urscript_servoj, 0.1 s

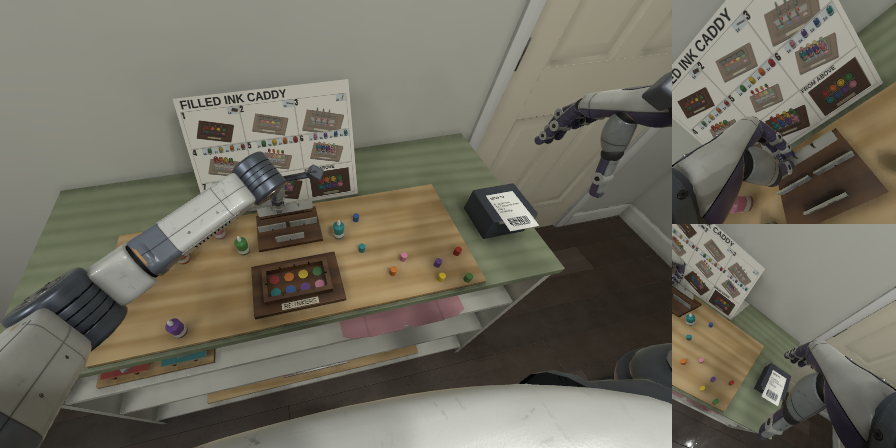R joints 45 119 -40 129 97 -50 24, 386 -432 1145, 0 0 -100, 100 0 0, 96, tips 15 -12 123, 21 106 124, 4 106 125, -13 107 122, -28 104 102. L joints 54 15 -67 84 21 -78 61, 626 17 884, 0 0 -100, -100 -1 0, 0, tips 15 -39 124, 24 -53 126, 6 -53 126, -10 -41 57, -22 -42 51. Torso joints 745. Base. Camera 123 -16 1449, 59 -13 -80, -22 -98 0
servoj([0.7871, 2.0756, -0.6930, 2.2498, 1.6940, -0.8667, 0.4172]) # right
rq_move(0) # right
set_thumb([0.015, -0.012, 0.123]) # right
set_index([0.021, 0.106, 0.124]) # right
set_middle([0.004, 0.106, 0.125]) # right
set_ring([-0.013, 0.107, 0.122]) # right
set_little([-0.028, 0.104, 0.102]) # right
servoj([0.9368, 0.2668, -1.1642, 1.4637, 0.3746, -1.3557, 1.0728]) # left
rq_move(255) # left
set_thumb([0.015, -0.039, 0.124]) # left
set_index([0.024, -0.053, 0.126]) # left
set_middle([0.006, -0.053, 0.126]) # left
set_ring([-0.010, -0.041, 0.057]) # left
set_little([-0.022, -0.042, 0.051]) # left
set_torso([0.745])
set_base([0.000, 0.000, 0.0000])

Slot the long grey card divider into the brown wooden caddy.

servoj([0.8653, 0.3261, -1.1769, 1.6818, 0.3256, -1.4743, 1.1505]) # left
set_thumb([0.016, -0.049, 0.121]) # left
set_index([0.023, -0.048, 0.124]) # left
set_middle([0.006, -0.048, 0.124]) # left
set_ring([-0.011, -0.042, 0.056]) # left
set_little([-0.021, -0.041, 0.052]) # left
